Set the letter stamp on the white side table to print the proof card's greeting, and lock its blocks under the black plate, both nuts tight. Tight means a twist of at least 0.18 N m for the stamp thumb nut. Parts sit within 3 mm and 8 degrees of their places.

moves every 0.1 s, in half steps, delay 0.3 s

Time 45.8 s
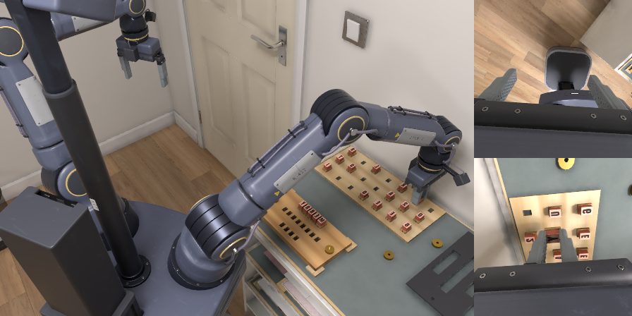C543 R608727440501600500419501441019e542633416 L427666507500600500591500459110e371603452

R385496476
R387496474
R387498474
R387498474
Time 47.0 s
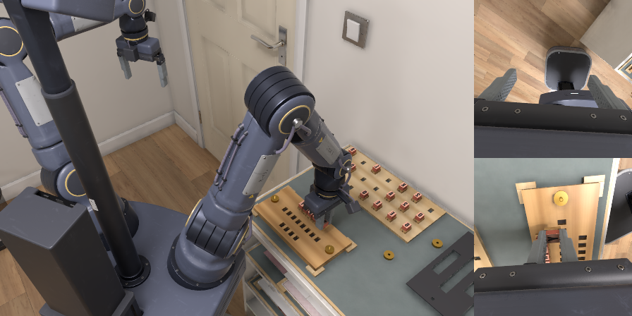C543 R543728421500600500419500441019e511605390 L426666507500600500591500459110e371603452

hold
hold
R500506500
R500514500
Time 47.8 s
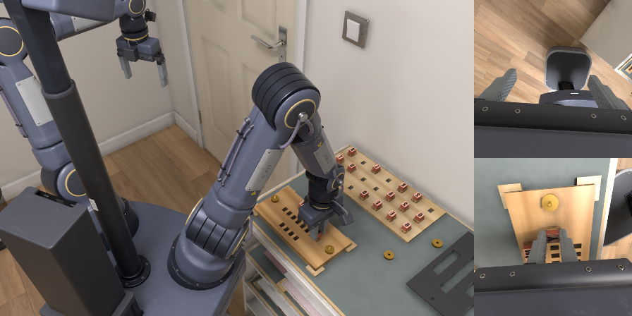C543 R541735420500600500419500441019e515606396 L427666507500600500591500459110e371603452

hold
R498498498
hold
hold
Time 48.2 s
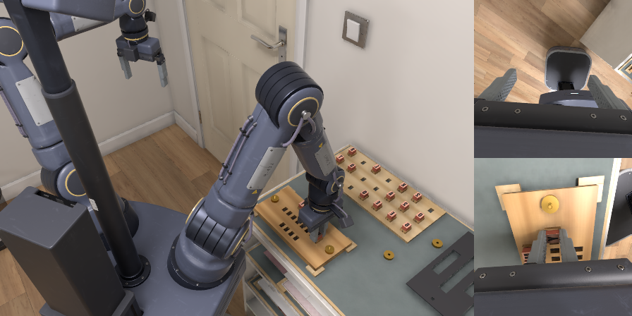C543 R541737419500600500419500441019e516607398 L427667507500600500591500459110e371603452

R500500500
R500500500500500500514
R500498500500500500510
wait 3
R498500498
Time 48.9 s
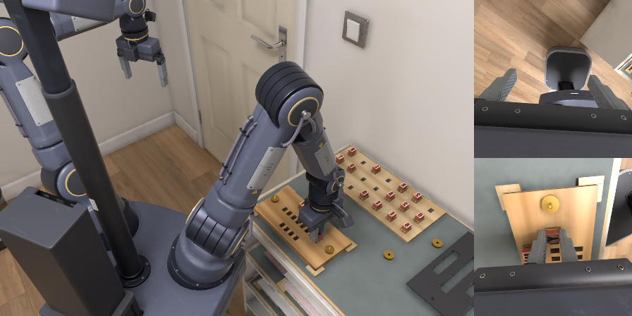C543 R541737419500600500419500441019e516607398 L427666507500600500591500459110e371603452

R498498498
R498480498
R500458500
R525456505
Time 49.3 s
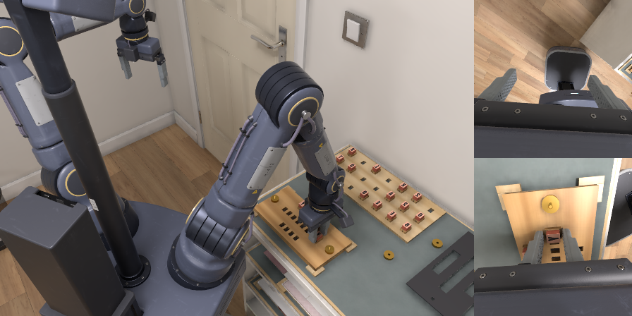C543 R541737419500600500419500441029e516607398 L427666507500600500591500459110e371603452

R559468512
R588486517
R604500522
R608508521
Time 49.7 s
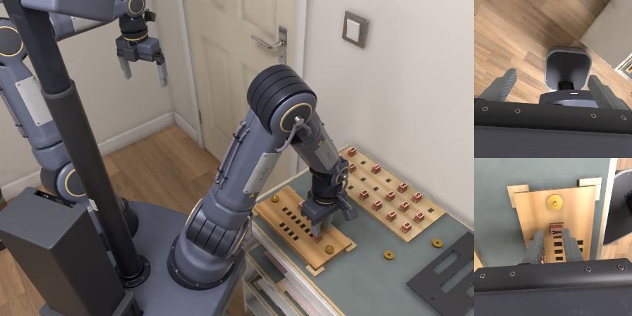C543 R544730420500600500419500441029e513605393 L426666507500600500591500459110e371603452

R610508521500500498500
R608506521
R608506523
R610508523
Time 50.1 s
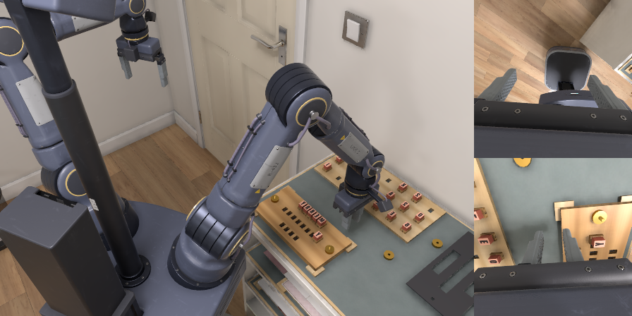C543 R566730425499600500419499442029e520610401 L427667507500600500591500459110e371603452

R610508521
R606508520
R606506522
R594506520
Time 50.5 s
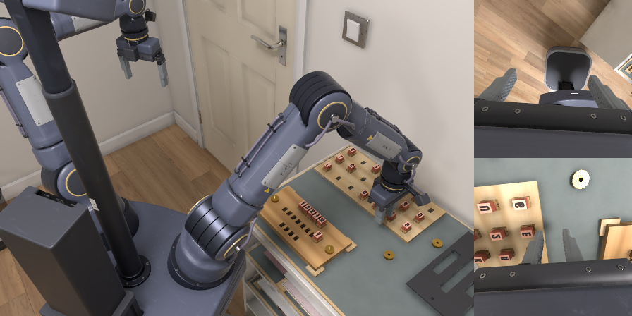C543 R588732430500600500419499442029e532620409 L427667507500600500591500459110e371603452

R574504516
R543500507
R516498501
R502496500
